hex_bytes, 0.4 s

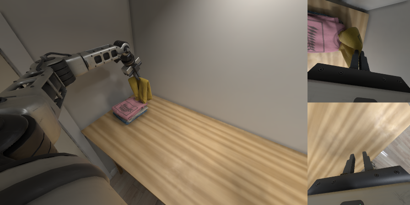R 409 390 -2, 0 100 0, 28 0 -96, 24. L -99 314 640, 25 90 37, 56 -44 70, 4. Base. Head 36 39. Camera 1362, 0 63 78, 100 0 0

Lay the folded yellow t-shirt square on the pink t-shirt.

800800800800800800C7F7F46D37E27727F97F9F63800800800800800
